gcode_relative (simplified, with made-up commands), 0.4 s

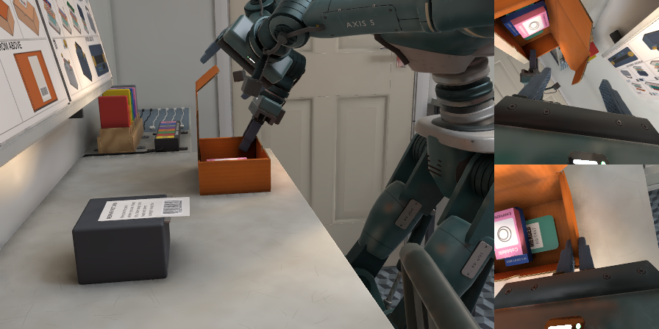R 424 -110 47, 50 -4 -87, -7 -100 1, 9. L 487 111 226, 35 -84 -42, 73 -3 68, 85. Base. Camera 612 1005 302, -17 -95 -26, -98 18 -3

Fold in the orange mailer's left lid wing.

T1 G91 G1 X0.0 Y0.0 Z0.0 A0.0 B0.0 C0.0 S0.1
T2 G91 G1 X28.4 Y50.6 Z-28.9 A0.8 B16.8 C0.0 S85.5
